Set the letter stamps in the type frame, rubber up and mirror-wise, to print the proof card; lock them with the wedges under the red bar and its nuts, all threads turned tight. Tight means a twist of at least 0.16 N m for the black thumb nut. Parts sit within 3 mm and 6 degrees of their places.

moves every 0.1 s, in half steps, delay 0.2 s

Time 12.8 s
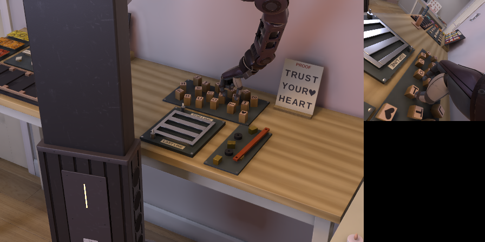C532 R540742673500600500417499556019t512517604i512562605m506536562r492534556l482533550e559640631

R502508498500494498500
Ri500501500
hold
hold
hold
hold
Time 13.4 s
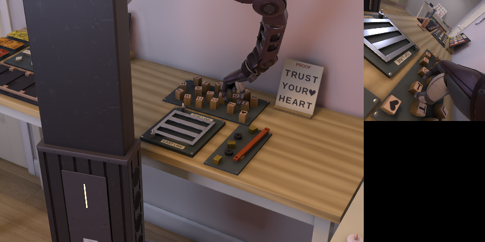C532 R541745672500600500413500550021t513516604i512563605m506536562r492534556l482533550e558643633

R496498500
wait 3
R498510500
R498522500t500505500i500496500
R498526500
R498520500i500496500
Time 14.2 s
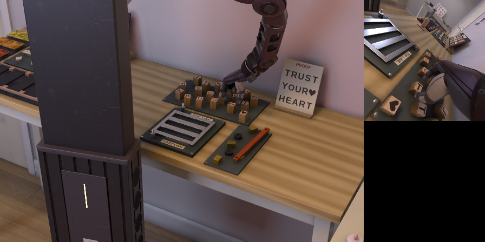C532 R541746672500600500413500550021t513516604i512563605m506536562r492534556l482533550e557643633

R498512500t500504500i500496500
Rt500503500i500496500
Rt500503500i500496500
Rt500501500i500498500
Rt500504499i501495499
